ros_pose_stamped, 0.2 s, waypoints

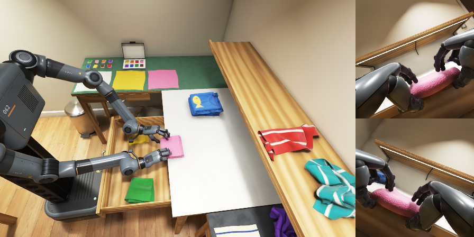R 701 -103 815, 69 31 -66, 70 -2 72, 44, tips 17 16 124, 26 76 125, 6 76 124, -13 40 67. L 703 0 813, 67 -33 -66, -70 1 -71, 47, tips 17 -16 123, 26 -76 124, 6 -85 125, -13 -40 67. Base. Camera 656 -577 1721, 14 62 -77, 99 -15 5
right_pose: {position: {x: 0.7011, y: -0.1026, z: 0.8148}, orientation: {x: 0.607, y: 0.678, z: 0.378, w: 0.170}}
right_gripper: {position: 0.0437}
right_thumb: {thumb_x: 0.0168, thumb_y: 0.0161, thumb_z: 0.1236}
right_index: {index_x: 0.0262, index_y: 0.0762, index_z: 0.1246}
right_middle: {middle_x: 0.0056, middle_y: 0.0765, middle_z: 0.1243}
right_ring: {ring_x: -0.0131, ring_y: 0.0401, ring_z: 0.0669}
left_pose: {position: {x: 0.7029, y: -0.0004, z: 0.8132}, orientation: {x: -0.593, y: 0.693, z: -0.377, w: 0.159}}
left_gripper: {position: 0.0475}
left_thumb: {thumb_x: 0.0170, thumb_y: -0.0165, thumb_z: 0.1234}
left_index: {index_x: 0.0262, index_y: -0.0759, index_z: 0.1244}
left_middle: {middle_x: 0.0056, middle_y: -0.0850, middle_z: 0.1245}
left_ring: {ring_x: -0.0131, ring_y: -0.0404, ring_z: 0.0669}
base: {forward: 0.0000, left: 0.0000, turn_left: 0.000}

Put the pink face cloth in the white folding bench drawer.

right_pose: {position: {x: 0.7031, y: -0.1030, z: 0.8228}, orientation: {x: 0.604, y: 0.681, z: 0.377, w: 0.171}}
right_gripper: {position: 0.0361}
right_thumb: {thumb_x: 0.0168, thumb_y: 0.0202, thumb_z: 0.1236}
right_index: {index_x: 0.0262, index_y: 0.0712, index_z: 0.1246}
right_middle: {middle_x: 0.0056, middle_y: 0.0729, middle_z: 0.1243}
right_ring: {ring_x: -0.0132, ring_y: 0.0400, ring_z: 0.0671}
left_pose: {position: {x: 0.7049, y: -0.0007, z: 0.8212}, orientation: {x: -0.592, y: 0.692, z: -0.380, w: 0.161}}
left_gripper: {position: 0.0431}
left_thumb: {thumb_x: 0.0170, thumb_y: -0.0194, thumb_z: 0.1234}
left_index: {index_x: 0.0262, index_y: -0.0720, index_z: 0.1244}
left_middle: {middle_x: 0.0056, middle_y: -0.0848, middle_z: 0.1252}
left_ring: {ring_x: -0.0131, ring_y: -0.0404, ring_z: 0.0675}
